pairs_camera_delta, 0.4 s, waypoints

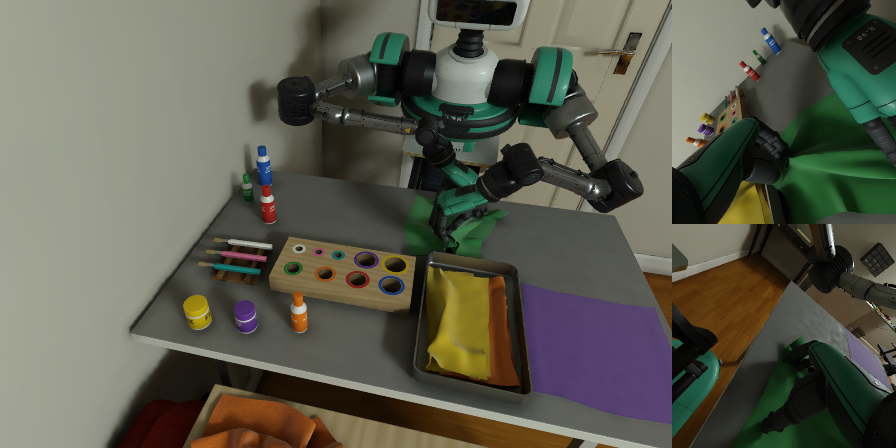R 313 -49 1069, -1 79 61, 96 19 -23, 91, tips 15 -7 124, 20 95 126, 4 103 125, -12 94 122, -28 94 107. L 251 15 928, -1 79 61, 96 19 -23, 0, tips 12 -48 121, 20 -55 126, 4 -57 126, -13 -49 121, -28 -51 110. Base. Camera 630, 1 -79 -61

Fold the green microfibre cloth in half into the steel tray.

R: position x=+3 y=+2 z=+2 rotation rx=+0.4 ry=-0.3 rz=+0.3 grip=-2 thumb thumb_x=+1 thumb_y=+1 thumb_z=+0 index index_x=+1 index_y=+0 index_z=+0 middle middle_x=+0 middle_y=-2 middle_z=+0 ring ring_x=+0 ring_y=+0 ring_z=+0 little little_x=+0 little_y=+0 little_z=+0 | L: position x=+0 y=+0 z=+0 thumb thumb_x=+7 thumb_y=-27 thumb_z=-16 index index_x=-1 index_y=+21 index_z=-10 middle middle_x=+1 middle_y=+12 middle_z=-6 ring ring_x=+0 ring_y=+0 ring_z=+0 little little_x=+0 little_y=+0 little_z=+0 | base forward=+0 left=+0 turn_left=+0.0
